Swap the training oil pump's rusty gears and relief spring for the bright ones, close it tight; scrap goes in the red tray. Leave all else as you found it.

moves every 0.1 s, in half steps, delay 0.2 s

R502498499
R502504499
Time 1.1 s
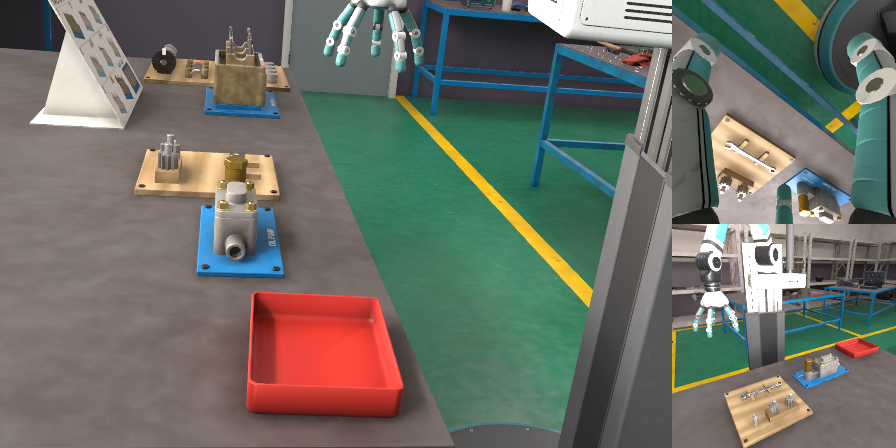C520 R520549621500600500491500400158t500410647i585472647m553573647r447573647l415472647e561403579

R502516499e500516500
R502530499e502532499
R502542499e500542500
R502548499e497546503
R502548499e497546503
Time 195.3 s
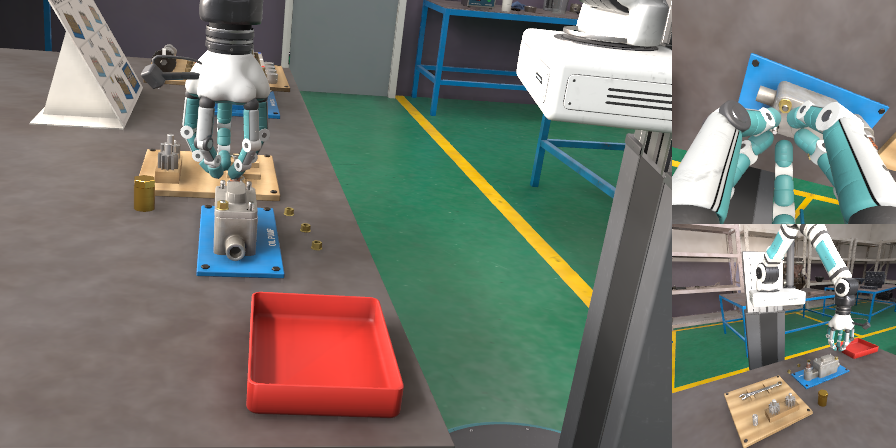C520 R469572502501600500543500590021t500482647i517494647m511515646r489515647l482494646e538437523

hold
R503532501t500502500i499500500m500499500r501499500l501500500
R503562501t500505500i496501500m498497500r503496500l504501500
R503560501t500506500i495502500m497496500
R503536501t500506500i495502500m497496500r503495500l505501500
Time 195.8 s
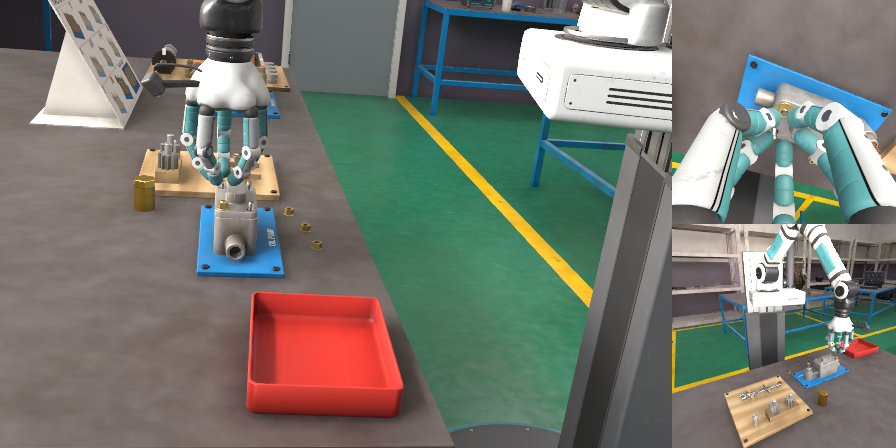C520 R469576502500600500543500590020t500482647i517494647m511515647r489515647l482494646e537438523

R503516503499498503500t500506500i495502500m497496500r503495500l505502500
R503504503501488502500t500501500i499500500m499500500r502497500l505502500
R503500503500454500500r501500499l503501500
R503502503500416500500t500511493i486504491m492489492r509489491l512504492
R502502504500398500500t500520488i474508482m485479483r516481483l522508483
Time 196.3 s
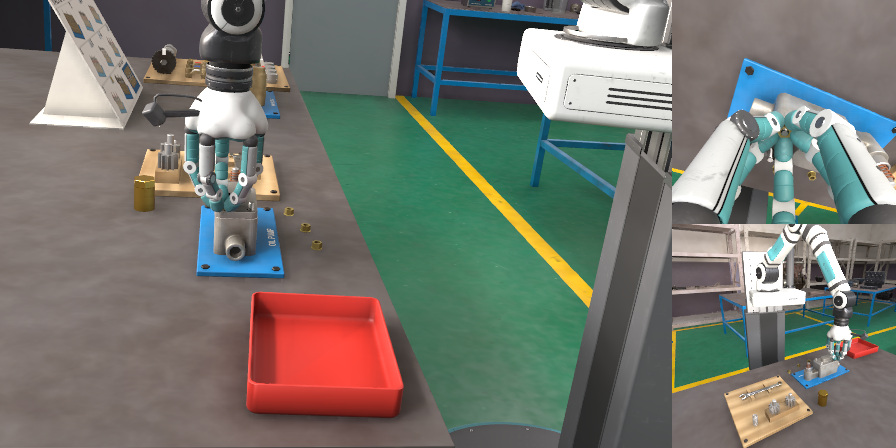C520 R469583502500600500535500594011t500487648i514496648m509512647r492510648l487496648e533443521

R500500504500394500500t500525483i466510473m481471474r523479477l529511475
R500500504500394500500i468509475m484470474r523484480l525514478
R502506504500394500500t500519486i475508480m487475479r522481479l522513481
R502506504500394500500t500520485i475508479m487474478r522482478l523514479
R502506504497392499500r523481478
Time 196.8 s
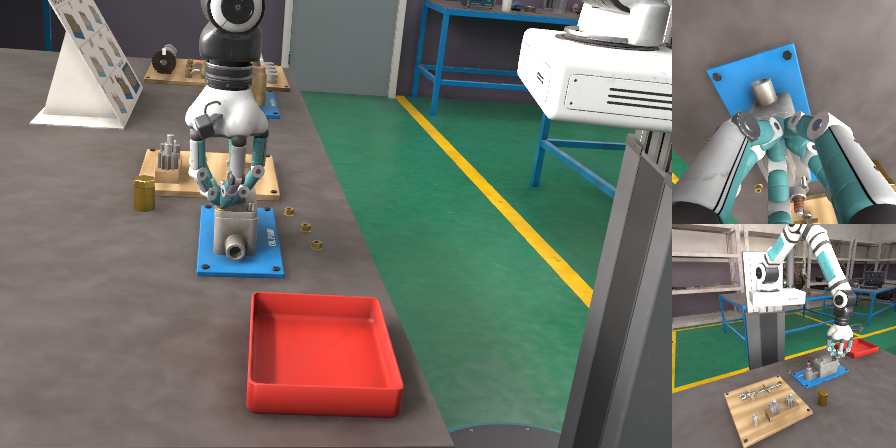C520 R468583502500600501445499584004t500492645i507497644m502511645r489503644l493493644e533443521

R502506504499392498500
R502506504500394500500
R502506504500394500500
R500506504500394500500
R500508504498394501500
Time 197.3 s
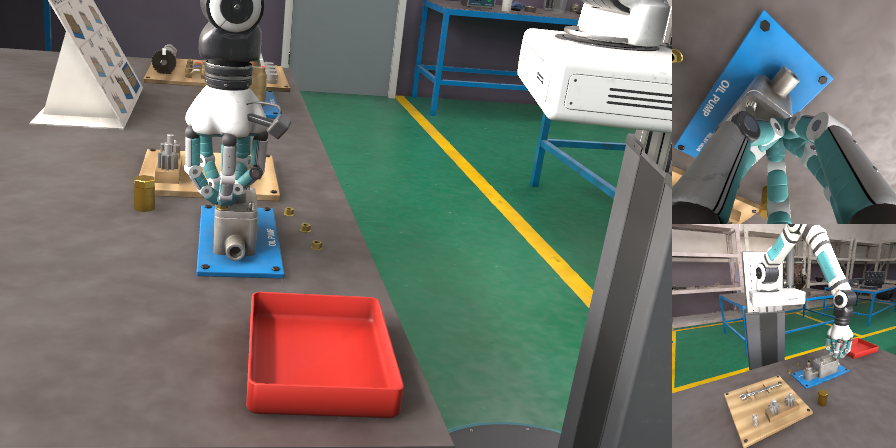C520 R469583502500600500400500500004t500493645i506498644m501510644r488502645l491493644e533443521

R500508504498394501500l526514479
R500508504498394501500
R499508503498394501500
R499508503501394502500
R498508501501394502500
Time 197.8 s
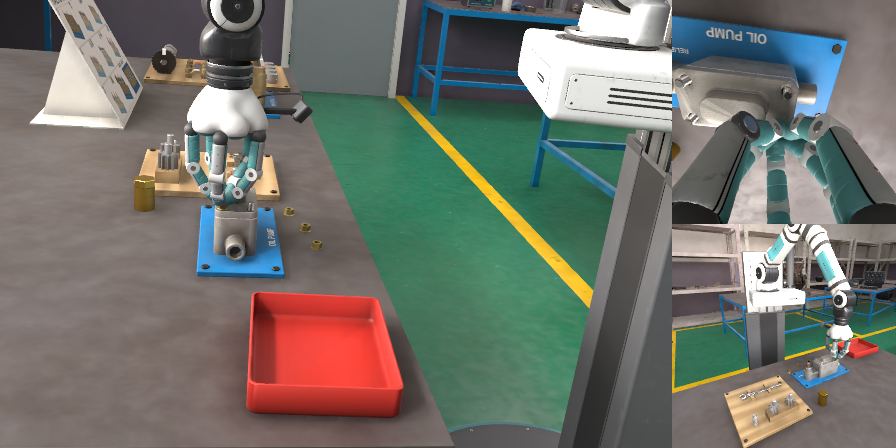C520 R469582502500600500445500417004t500492645i507500644m500510644r488502645l491493644e533443521

R498508501500394500500
R498508501500394500500
R499508498498394501500
R499508498498394501500
R499508498500394500500
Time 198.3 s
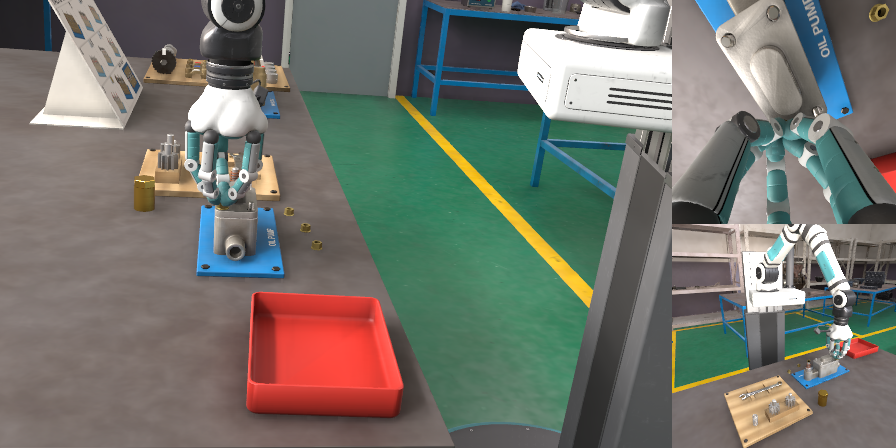C520 R469582503500600500539500408004t500492645i507500644m500509644r488502645l491493644e533443522

R501508497500394500500
R501508497498394501500
R503508497498396501500
R503508497500422500500
R505508496500464500500
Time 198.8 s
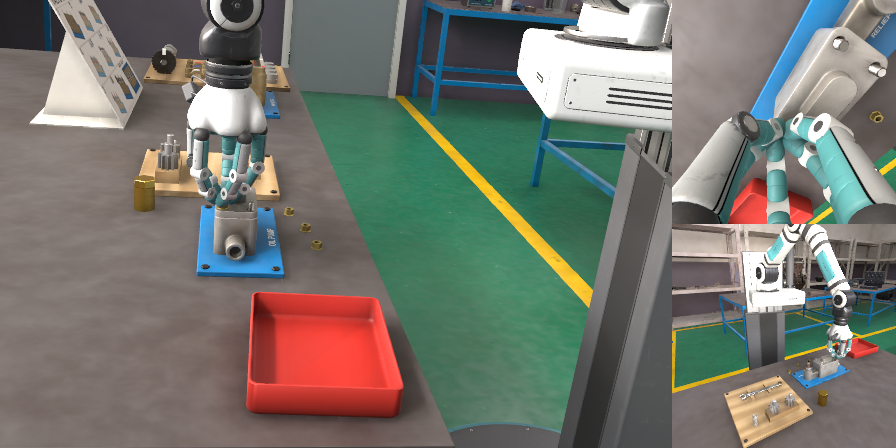C520 R468582503500600500598500482004t500493645i507500644m500510644r488502645l491493644e533443522

hold
hold
R505492496t500519487i475506480m488477480r520480478l526513480
R505480496500506500500t500512492i483503488m492483487r515486486l518510487
R503480497498542501500t500500498i497498497m501496497r505499496l505505496
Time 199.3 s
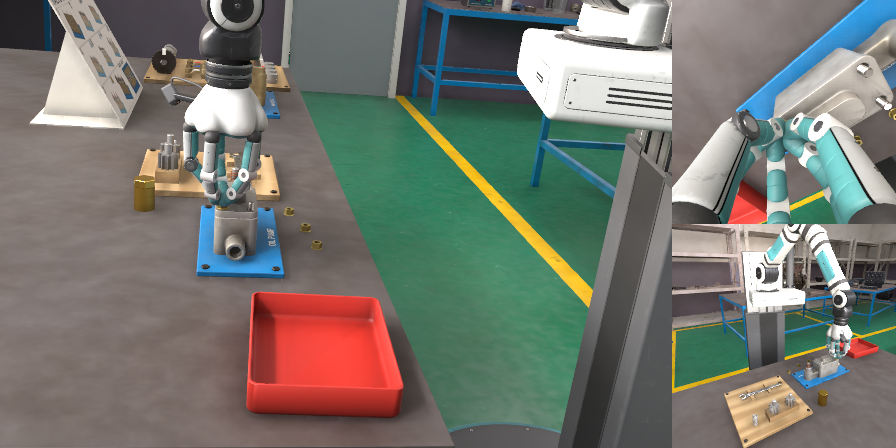C520 R468582503500600500600500507003t500493645i507500644m500510644r488502645l491493644e533443522

R503484497498582501500t500492502i508495503m508506504r499507502l495502502
R503496503499600498500t500492501i508494503m510508505r500507501l495502501
R502498504500602500500r500505501l496502501
R501498502500602500500m506502502r501504500
R500498500500602500500r503504501
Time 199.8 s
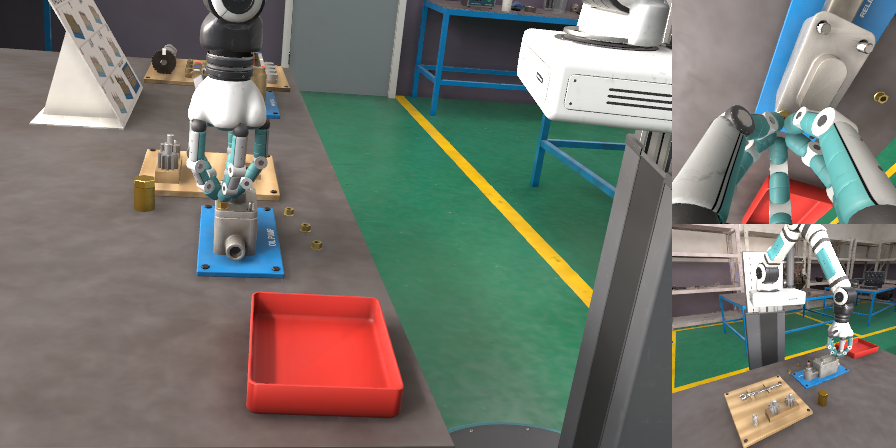C520 R469580502500600500586500449013t500485646i513496646m505512645r487509646l486494646e534441522

R501498502500604500500
R501498502500604500500r502502500
R501498502500602500500
R501500502500602500500
R503500501498604501500
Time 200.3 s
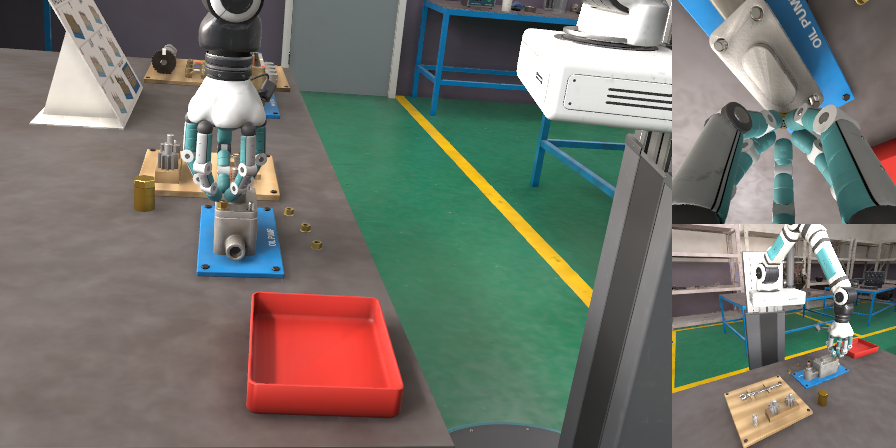C520 R468580502500600500506500400016t500484646i515495646m509513646r490513647l485494646e534441522

R503498503498604501500
R502498504500602500500
R501498502500602500500
R503498501500604500500
R503498501500604500500
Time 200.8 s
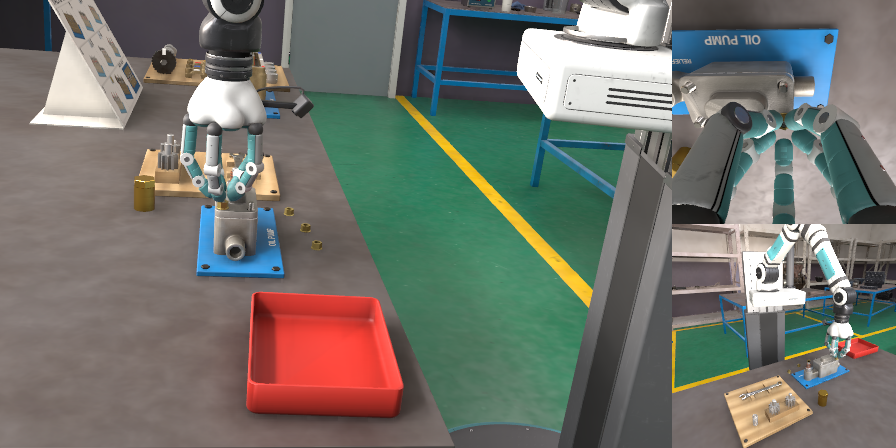C520 R468580503500600500421500439016t500484646i515495646m509513646r490513646l485494646e534441522

R503498501500602500500
R501498502500602500500
R502498504500604500500
R503498503500604500500
R503498503498602501500
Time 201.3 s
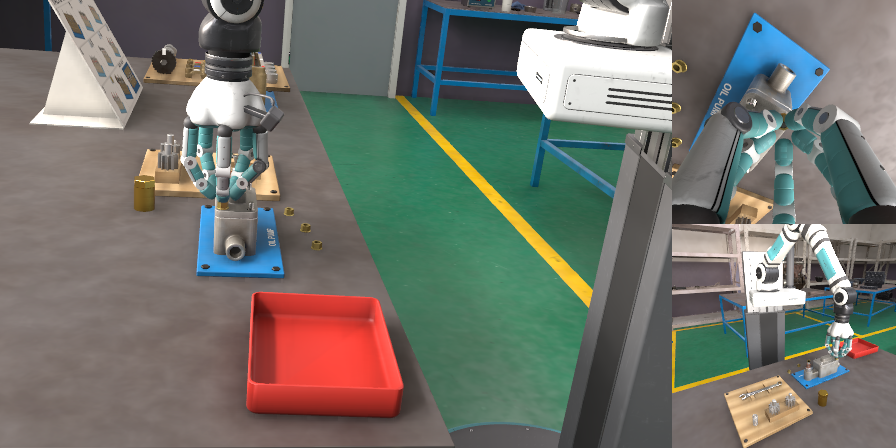C520 R468580502500600500405500531016t500484646i515495646m509513646r490513646l485494646e534441522

R503498501498602501500
R503498501500604500500
R503498501500604500500
R503498501500602500500
R503498501500602500500
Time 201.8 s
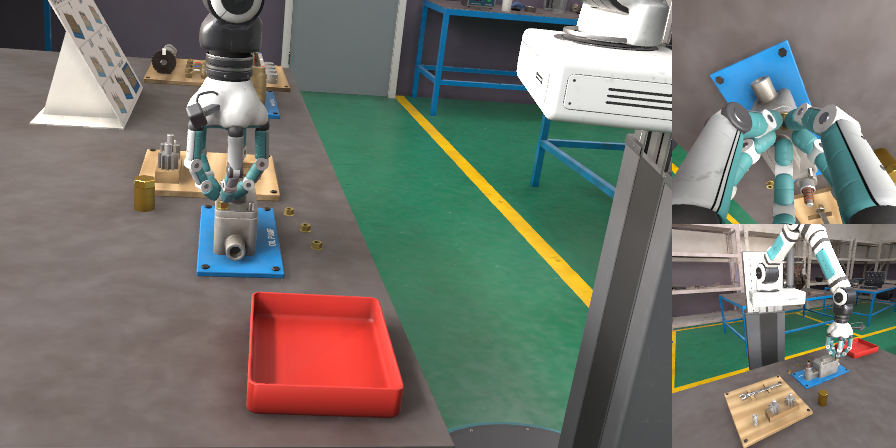C520 R469580503500600500473500596016t500484646i515495646m509513646r490513646l485494646e534441522

R503500501500602500500
R503500501500604500500
R501498502500584500500
R501496502500542500500
R503498501
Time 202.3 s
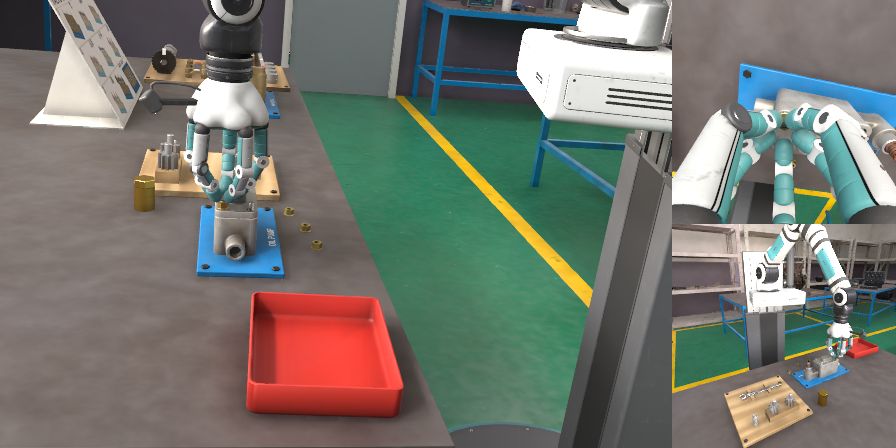C520 R469580502500600500563500578016t500484646i515495646m509513646r490513646l485494646e534441522

R503498501
R503498501501500502500
hold
hold
R501510502t500502500i497501500m498498500r502498500l502501500
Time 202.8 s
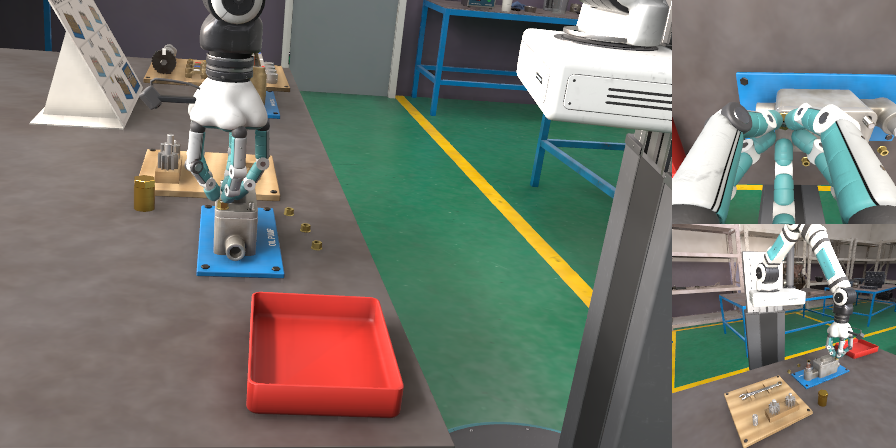C520 R469580502500600500571500570016t500484646i515495646m509513646r490513646l485494646e534441522

R501522502t500504500i496502500m497496500r503497500l504502500
R503518503500498500500i496502500r503496500
R503506503500488500500t500504500i495502500m501502501r503496500l504502500
R504506500499454498500t500504500i495502499r502498500l500501500
R503506501499418498500t500504498i492503496m497496498r504494496l507503496
